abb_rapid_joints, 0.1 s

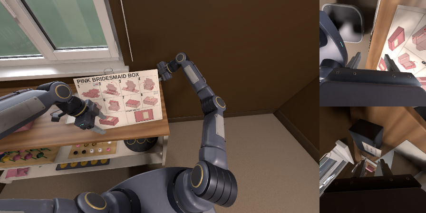R joints 29 80 101 49 -66 81 -101, 685 -129 137, 22 76 -61, -78 -24 -58, 44. L joints 43 13 57 108 -14 66 -71, 387 168 151, 0 -31 -95, 100 0 0, 70. Torso joints 372. Base. Head -14 50. Camera 48 -19 621, 62 -15 -77, -24 -97 0
T_ROB_R: MoveAbsJ [28.9,80.0,100.8,48.5,-65.7,80.7,-101.4], vmax, fine, tool0;
T_ROB_R: g_MoveTo 44.0;
T_ROB_L: MoveAbsJ [43.3,12.5,56.7,107.8,-13.6,66.2,-71.2], vmax, fine, tool0;
T_ROB_L: g_MoveTo 70.3;
Set_torso [372.0];
Set_base [0.0,0.0,0.0];
Set_head [-13.9,50.1];

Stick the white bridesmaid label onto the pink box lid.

T_ROB_R: MoveAbsJ [29.7,81.5,99.8,52.0,-66.3,78.2,-99.9], vmax, fine, tool0;
T_ROB_L: g_MoveTo 70.7;
